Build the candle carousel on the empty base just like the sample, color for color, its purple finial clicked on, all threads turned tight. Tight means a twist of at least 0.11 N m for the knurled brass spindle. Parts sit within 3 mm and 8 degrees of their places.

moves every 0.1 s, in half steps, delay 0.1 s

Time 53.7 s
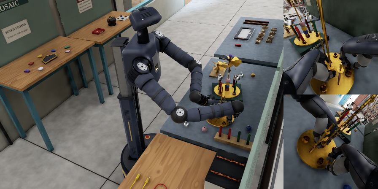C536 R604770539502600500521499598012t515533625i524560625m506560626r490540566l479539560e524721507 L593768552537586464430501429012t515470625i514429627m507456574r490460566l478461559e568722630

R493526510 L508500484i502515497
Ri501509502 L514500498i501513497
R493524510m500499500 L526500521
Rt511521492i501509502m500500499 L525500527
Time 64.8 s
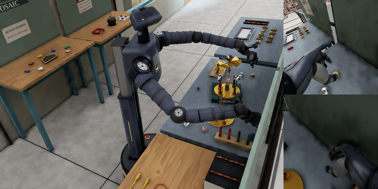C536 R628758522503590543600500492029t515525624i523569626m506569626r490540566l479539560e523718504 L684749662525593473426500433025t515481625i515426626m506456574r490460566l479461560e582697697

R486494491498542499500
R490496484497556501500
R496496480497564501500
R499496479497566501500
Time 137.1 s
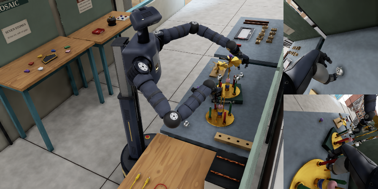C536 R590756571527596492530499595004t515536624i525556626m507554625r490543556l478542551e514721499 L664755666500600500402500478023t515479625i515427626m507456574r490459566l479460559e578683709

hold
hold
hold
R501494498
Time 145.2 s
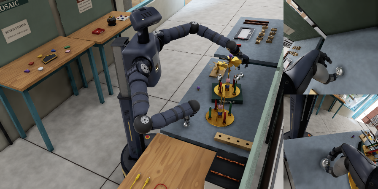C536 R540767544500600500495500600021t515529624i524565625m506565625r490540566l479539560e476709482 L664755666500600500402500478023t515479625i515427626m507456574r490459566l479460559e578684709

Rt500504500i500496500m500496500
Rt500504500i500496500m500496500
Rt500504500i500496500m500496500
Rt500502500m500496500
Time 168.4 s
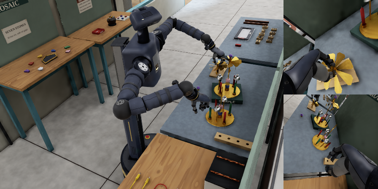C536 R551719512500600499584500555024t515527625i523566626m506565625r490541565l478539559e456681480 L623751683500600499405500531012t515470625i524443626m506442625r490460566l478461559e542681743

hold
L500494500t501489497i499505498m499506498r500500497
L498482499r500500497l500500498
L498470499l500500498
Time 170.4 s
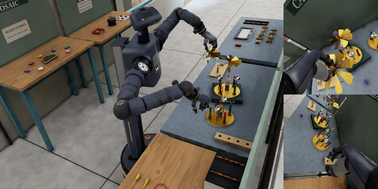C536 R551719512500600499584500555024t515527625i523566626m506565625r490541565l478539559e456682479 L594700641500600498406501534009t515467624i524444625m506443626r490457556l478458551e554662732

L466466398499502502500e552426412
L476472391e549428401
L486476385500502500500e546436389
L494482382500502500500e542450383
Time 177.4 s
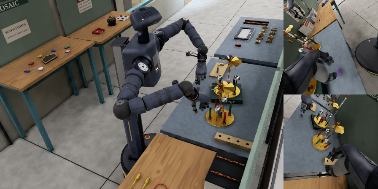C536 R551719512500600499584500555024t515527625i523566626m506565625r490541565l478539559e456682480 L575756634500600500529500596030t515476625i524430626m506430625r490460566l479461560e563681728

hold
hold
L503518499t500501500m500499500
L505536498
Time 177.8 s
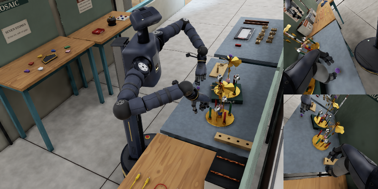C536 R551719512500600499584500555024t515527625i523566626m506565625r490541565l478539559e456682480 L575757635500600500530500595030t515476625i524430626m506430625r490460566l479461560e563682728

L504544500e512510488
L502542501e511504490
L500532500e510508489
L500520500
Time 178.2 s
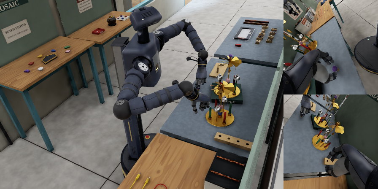C536 R551719512500600499584500555024t515527625i523566626m506565625r490541565l478539559e456682480 L576766635500600500530500595032t515476625i524430626m507429626r490460566l479461560e566684725

L500510500
hold
hold
hold
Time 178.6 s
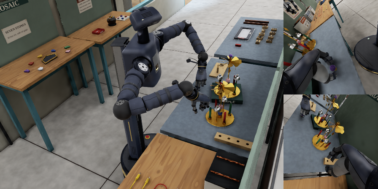C536 R551719512500600499584500555024t515527625i523566626m506565625r490541565l478539559e456682480 L576769635500600500530500595032t515476625i524430626m507429626r490460566l479461560e566685725

Lt500494500i500506500m500506500
hold
Lt500494500i500507500m500506500
Lt500495500i500507500m500506500
Lt500495500i500507500m500506500
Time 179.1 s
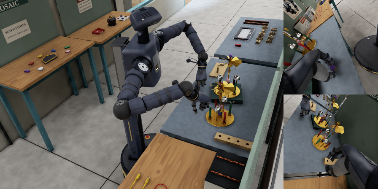C536 R551719512500600499584500555024t515527625i523566626m506565625r490541565l478539559e456682480 L576768635500600500530500595019t515470625i524437626m507436626r490460566l479461560e566685725

Lt500500499i499502500m500506500
Lt500495499i499504499m500502499
Lt501489497i499505498m500502498r500500499l500499498
Lt501484495i499507497m499504497r500500497l501500497
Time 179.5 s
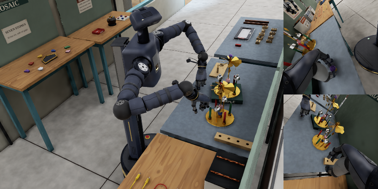C536 R551719512500600499584500555024t515527625i523566626m506565625r490541565l478539559e456682479 L576768634500600500530500595016t515471625i524440626m507440626r490460566l479461560e566685725

Lm499506497l501500497
L500492500i498508497r500500497l501500497
L500478500t502487496r500500497
L501458487l500500498
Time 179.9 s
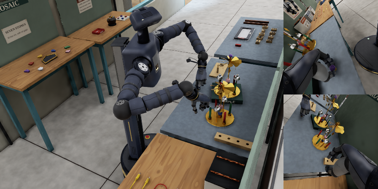C536 R551719512500600499584500555024t515527625i523566626m506565625r490541565l478539559e456682480 L576767635500600500530500595014t515468624i524440626m506439625r490460562l479461556e566685725

L506438469r500500497l500500498
L511424448
L517416426502500501500t501487497r500499497l500499498e543460445
Re500498500 L521414413
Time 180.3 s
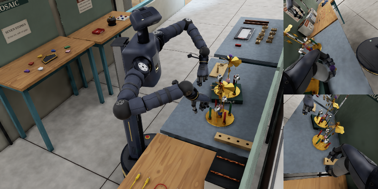C536 R551719512500600499584500555024t515527625i523566626m506565625r490541565l478539559e456682479 L577754627500600500530500595014t515468624i524440626m506439625r490460559l479461554e568681723

L520412410
L520412410r499499499l500499499
L518416411
L519414412
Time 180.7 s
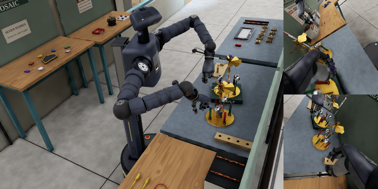C536 R551719512500600499584500555024t515527625i523566626m506565625r490541565l478539559e456682480 L582735607500600501530499595014t515469625i524440626m506439625r490459557l479459552e578671707

L520416410r500499499l500499499
L521416408e519460416
L521416408e513456411
L521420408
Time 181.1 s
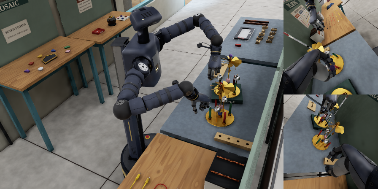C536 R551719512500600499584500555024t515527625i523566626m506565625r490541565l478539559e456682480 L586716587500600501530500595014t515469625i524440626m506439625r490458556l478458551e584663690

L519428407
L520436406
L523440405e494476395
L520454415
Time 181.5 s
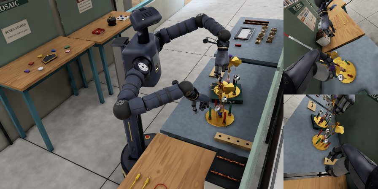C536 R551719512500600499584500555024t515527625i523566626m506565625r490541565l478539559e456682479 L590701567499600501530500595014t515469625i524440626m506439625r490458556l478458551e585657669

L515474434499500497500
L511500459t500486496m500505498r500499499
L506524483
L503530499
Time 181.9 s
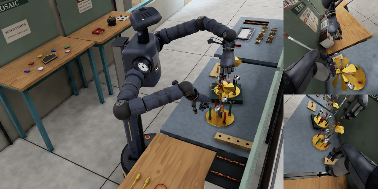C536 R551719512500600500584500555024t515527625i523566626m506565625r490541565l478539559e456682480 L593698554500600501530499595014t514468625i524440626m506439625r490457556l478458551e583655653

hold
hold
L498500499
hold
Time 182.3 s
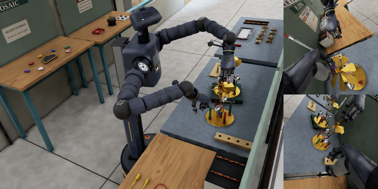C536 R551719512500600499584500555024t515527625i523566626m506565625r490541565l478539559e456682480 L593701554500600500530500595014t514468624i524440626m506439625r490457555l478458551e584657653

L500504500
L499512502
L498516504
L501516503
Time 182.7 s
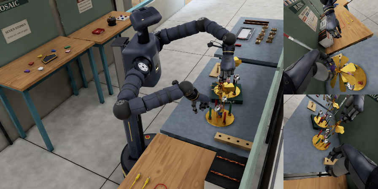C536 R551719512500600499584500555024t515527625i523566626m506565625r490541565l478539559e456682480 L593703554500600500530499595014t514468624i524440626m506439625r490457555l478458551e584658653

L502512501
L500510500
L500510500
hold
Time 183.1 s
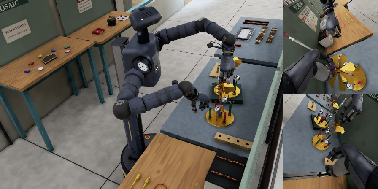C536 R550719512500600499584500555024t515527625i523566626m506565625r490541565l478539559e456682480 L593703555501600500530500595014t514468624i524440626m506439625r490457555l478458551e584659653

hold
L500500500e498492495
L500494500
L501494498
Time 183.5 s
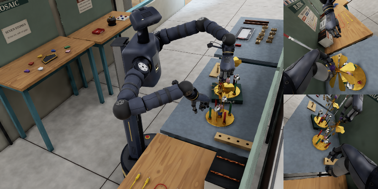C536 R551719512500600499584500555024t515527625i523566626m506565625r490541565l478539559e456682480 L593703555500600500530499595014t514468624i524440626m506439625r490457555l478458551e584658653

L502494501
hold
L499498502
hold
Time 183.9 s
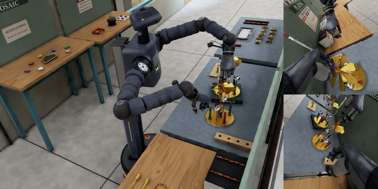C536 R551719512500600499584500555024t515527625i523566626m506565625r490541565l478539559e456682480 L593702555500600500530500595014t514468624i524440626m506439625r490457555l478458551e584657653

hold
L502504501
L502508501
L501512503
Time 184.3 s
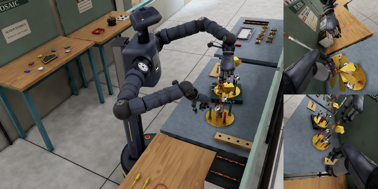C536 R551719512500600500584500555024t515527625i523566626m506565625r490541565l478539559e456682480 L593703555500600500530500595014t514468624i524440626m506439625r490457555l478458551e584657653

L499512502t502486496
hold
L500502500
hold
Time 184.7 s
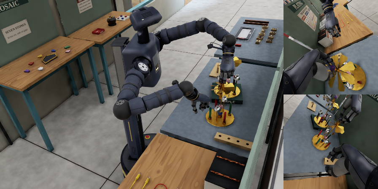C536 R551719512500600499584500555024t515527625i523566626m506565625r490541565l478539559e456682480 L593705555500600500530500595014t514469624i524440626m506439625r490457555l478458551e584658653

hold
hold
hold
hold
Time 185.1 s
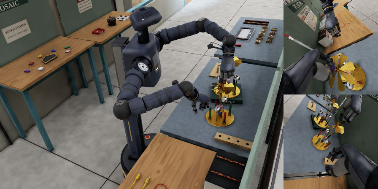C536 R551719512500600499584500555024t515527625i523566626m506565625r490541565l478539559e456682480 L593705555500600500530500595014t514469624i524440626m506439625r490457555l478458551e584658653

Lt503483494i499509497m500506497
L500500500t504476491i498513496m500510496r500500501
L500502500
L500504500t503476491i497514495m500511496
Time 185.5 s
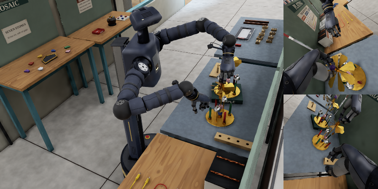C536 R551719512500600499584500555024t515527625i523566626m506565625r490541565l478539559e456682480 L593705555500600500530500595013t515468624i525440626m506439625r490457556l478458551e584659653

L500506500
L499508502
L499510502
L502512501
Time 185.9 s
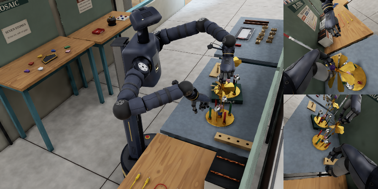C536 R551719512500600499584500555024t515527625i523566626m506565625r490541565l478539559e456682480 L593705555501600500530500595013t515468624i524440626m507440625r490457556l478458551e585659653

L502514501
L499516502
L501518503
L502520501
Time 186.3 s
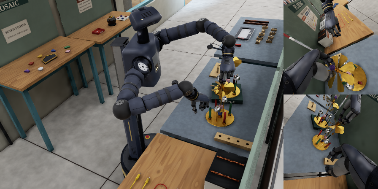C536 R550719512500600499584500555024t515527625i523566626m506565625r490541565l478539559e456682480 L593706555501600499530500595013t515468624i524440626m507440625r490457556l478458551e585659653

L502520501
hold
hold
L502508501t503480493i498511496m499508497r500500499
L502500501t503483495i498509497m499506498
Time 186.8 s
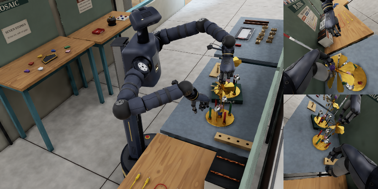C536 R550719512500600499584500555024t515527625i523566626m506565625r490541565l478539559e456682480 L593706555501600499530500595013t515468624i524441626m507440625r490457556l478458551e585660654

L503500499t502486495i498508497m499505498
L500500500t502487497i498507498m500504499
Lt502489497
Lt502489497i498507498m500503499
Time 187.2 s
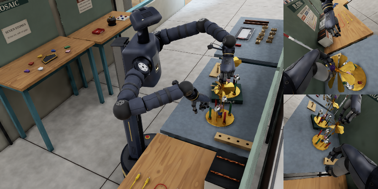C536 R551719512500600500584500555024t515527625i523566626m506565625r490541565l478539559e456682480 L593705554500600500530500595014t515469625i524440626m506440625r490457556l478458551e585659653

Lt502490497i498507498
Li498506498m500503499
Lt501491497i499506498
L502500501m500502499
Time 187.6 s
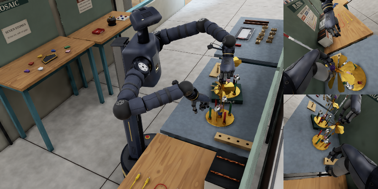C536 R551719512500600500584500555024t515527625i523566626m506565625r490541565l478539559e456682480 L593705554500600500530500595014t515469624i524440626m506439625r490457556l478458551e585659653

Lt501491498r500500501
hold
L500500500l501500501
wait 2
L501500498
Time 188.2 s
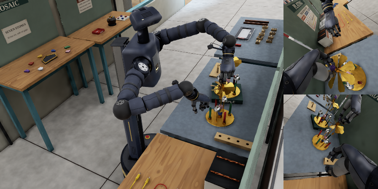C536 R551719512500600499584500555024t515527625i523566626m506565625r490541565l478539559e456682480 L593705554500600500530500595015t515469625i524440626m506439625r490457557l479458552e585659653

hold
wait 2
Lt500496499i499503499m500501500
Lt500501500i500501500m500501500
Lt500502500i500499500m500498500
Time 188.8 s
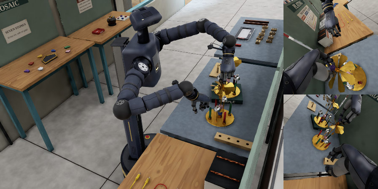C536 R551719512500600499584500555024t515527625i523566626m506565625r490541565l478539559e456682480 L594705554500600500530500595015t515469625i524440626m506439625r490457557l479458552e585659653

L500502500t500502500i500497500m500497500
Lt500503500i500496500m500495500
Lt500507500i500491500m500492500r500501502l500501501
Li500491500m500493500r500502503l500502503
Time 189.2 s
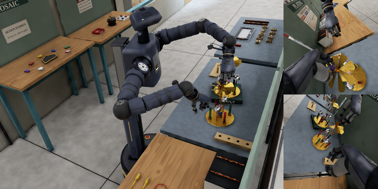C536 R551719512500600499584500555024t515527625i523566626m506565625r490541565l478539559e456682480 L594706554500600500530500595021t515472625i524437626m506436625r490457557l479458552e585660653

Lr500501503l500501502
Lt500501500i499498500r500503504l500501505
Lr500502504
Ll500501504
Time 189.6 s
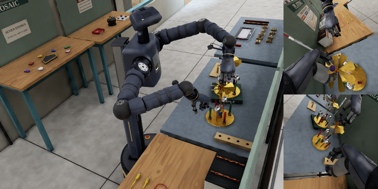C536 R551719512500600499584500555024t515527625i523566626m506565625r490541565l478539559e456682480 L594706554500600500530500595034t515478625i524428626m506429625r490459561l478460555e585660653

Lr500500502l501501502
Lr500500502l501500501
Ll500500501
Lr500499501l500500501
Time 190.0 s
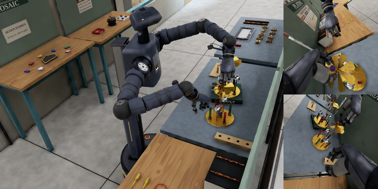C536 R551719512500600499584500555024t515527625i523566626m506565625r490541565l478539559e456682480 L594706554500600500530500595034t515478625i523429626m506429625r490461564l479461559e585660653

Lr500499501
hold
hold
L500486500t500501500i500499500m500499500
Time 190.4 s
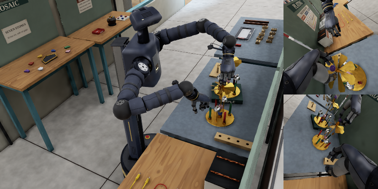C536 R551719512500600499584500555024t515527625i523566626m506565625r490541565l478539559e456682480 L594706554500600500530500595034t515478625i523429626m506429625r490460566l479461560e585660653

L499472502e495482497
L498460508m500499500e494476504
L498458519502496501500e494474517
L498470547500490500500e499474550
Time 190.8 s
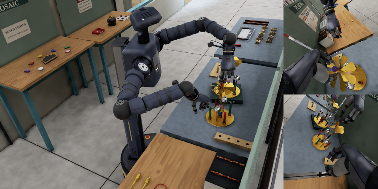C536 R551719512500600500584500555024t515527625i523566626m506565625r490541565l478539559e456682480 L594701555500600500530499595036t514479625i523428626m506428625r490460566l479461560e584657653

L499488577500484500500e500476584
L498498603500478500500e496480611
L496500615500474500500e488480620
L497502620500474500500e478486627
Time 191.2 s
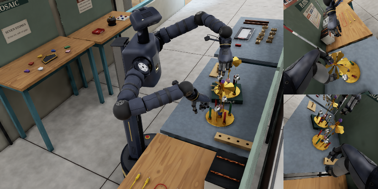C536 R551719512500600500584500555024t515527625i523566626m506565625r490541565l478539559e456682480 L593697569500600501519499598036t514479625i523428626m506428625r490460566l479461560e583651669

L496502617500474500500e469490622
L496504617502474501500e461496616
L497504618502474501500e453504613
L497504618499474502500e447514612
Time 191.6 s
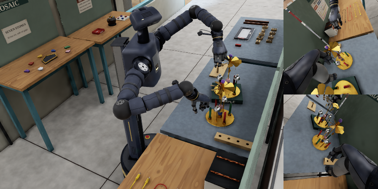C536 R551719512500600500584500555024t515527625i523566626m506565625r490541565l478539559e456682480 L593697595501600500499500600036t514479625i523428626m506428625r490460566l479461560e577649696

L497504620500474500500e441524607
L497504620502474501500e435532600
L496504617502474501500e432540594
L498502612502476501500e431548585
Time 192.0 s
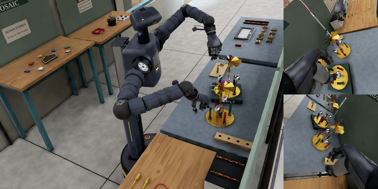C536 R551719512500600500584500555024t515527625i523566626m506565625r490541565l478539559e456682480 L592698618501600500482500598036t514479625i523428626m506428625r490460566l479461560e564654720

L499504606502478501500e430548573
L498504583502482501500e445542551
L499500555502488501500
L501500527502494501500
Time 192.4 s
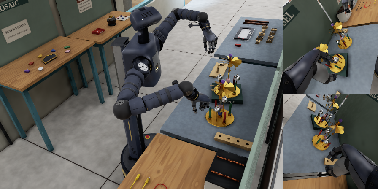C536 R551719512500600500584500555024t515527625i523566626m506565625r490541565l478539559e456682480 L591699643500600499463500593036t514479625i523428626m506428625r490460566l479461560e550665736

hold
hold
hold
hold
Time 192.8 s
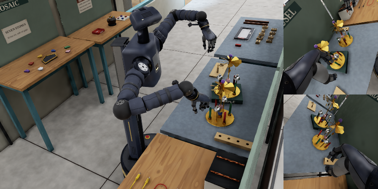C536 R551719512500600500584500555024t515527625i523566626m506565625r490541565l478539559e456682480 L591699646500600500461500592036t514479625i523428626m506428625r490460566l479461560e548667738

hold
hold
hold
hold
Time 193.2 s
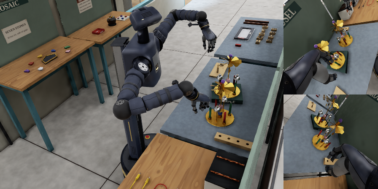C536 R551719512500600499584500555024t515527625i523566626m506565625r490541565l478539559e456682480 L591699646500600500461500592036t514479625i523428626m506428625r490460566l479461560e548667738

hold
hold
hold
hold
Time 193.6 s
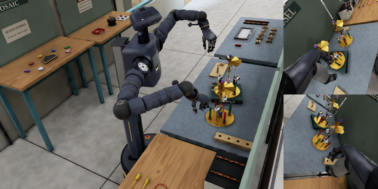C536 R551719512500600499584500555024t515527625i523566626m506565625r490541565l478539559e456682480 L591699646500600500461500592036t514479625i523428626m506428625r490460566l479461560e548667738

done
